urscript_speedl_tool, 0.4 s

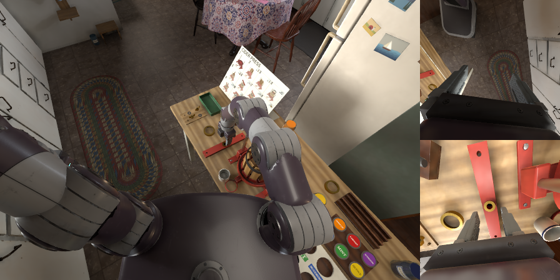R 86 890 519, 0 100 -1, 48 -1 -88, 49. L -437 594 199, 0 100 0, -100 0 0, 94. Base. Camera 965, 0 87 50, 100 0 0

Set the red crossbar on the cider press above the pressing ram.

speedl(in_tool([-0.001, 0.000, 0.044, 0.00, 0.00, 0.00]), a=5) # right
rq_move(123) # right
speedl(in_tool([0.000, 0.000, 0.000, 0.00, 0.00, 0.00]), a=5) # left
rq_move(0) # left
set_base([0.000, 0.000, 0.000])
